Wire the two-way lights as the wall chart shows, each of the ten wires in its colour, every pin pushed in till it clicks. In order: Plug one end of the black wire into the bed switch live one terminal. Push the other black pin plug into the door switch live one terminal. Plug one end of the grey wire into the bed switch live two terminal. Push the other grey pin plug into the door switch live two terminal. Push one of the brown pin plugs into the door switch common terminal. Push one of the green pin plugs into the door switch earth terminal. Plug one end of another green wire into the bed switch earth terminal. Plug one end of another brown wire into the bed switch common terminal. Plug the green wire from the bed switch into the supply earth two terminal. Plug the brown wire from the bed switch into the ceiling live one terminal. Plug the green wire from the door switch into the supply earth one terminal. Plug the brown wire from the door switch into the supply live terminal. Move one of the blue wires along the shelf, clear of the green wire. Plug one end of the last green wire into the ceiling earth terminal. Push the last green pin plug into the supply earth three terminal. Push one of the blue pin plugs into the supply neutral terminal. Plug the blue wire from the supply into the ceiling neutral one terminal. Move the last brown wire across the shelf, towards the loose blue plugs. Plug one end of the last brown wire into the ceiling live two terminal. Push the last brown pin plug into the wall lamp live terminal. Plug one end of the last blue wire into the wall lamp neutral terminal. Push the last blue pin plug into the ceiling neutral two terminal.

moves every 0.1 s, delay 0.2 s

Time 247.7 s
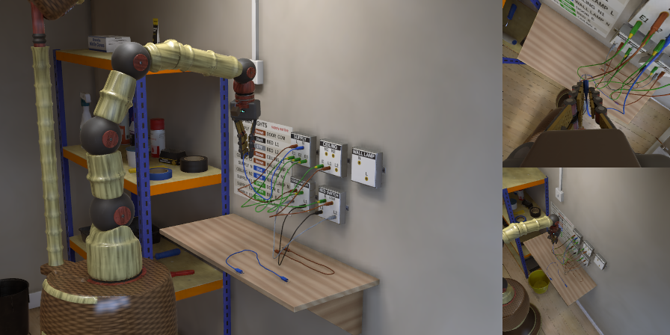C514 R500620805504599512593501462010e416538730

R558480471502520498500
R559487470501520498500
R559492471501519497500
R557497473501518497500
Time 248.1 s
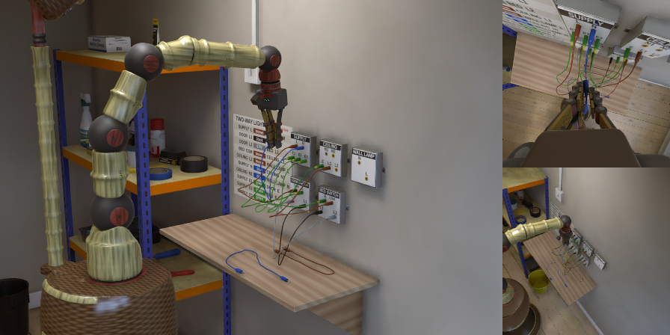C514 R523610794509599513578501438010e425539731

R550508484501514497500
R540519496501509498500
R526522504
R514516506
